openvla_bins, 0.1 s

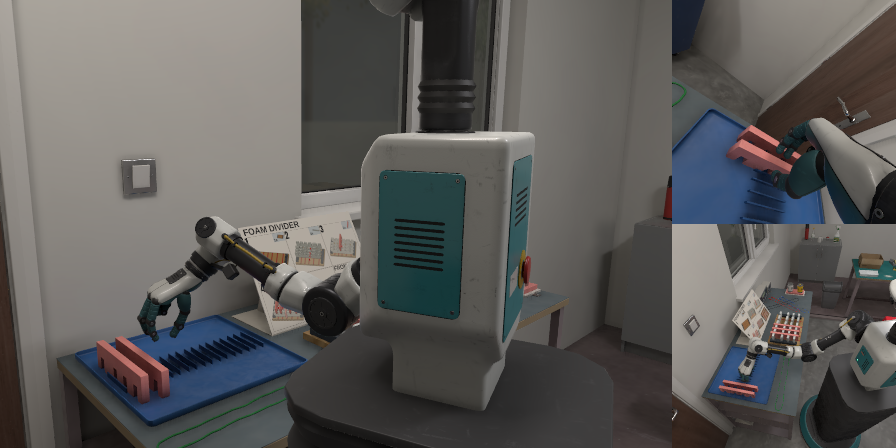R -359 226 1150, -20 95 23, -82 -4 -57, 24, tips 15 27 124, 24 66 126, 6 66 125, -10 40 67, -21 39 59. Base. Camera 568, 1 -98 -19

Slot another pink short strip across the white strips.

123 134 126 129 120 128 64 128 128 128 128 128 128 128 128 128 128 128 128 128 128 128 128 128 128
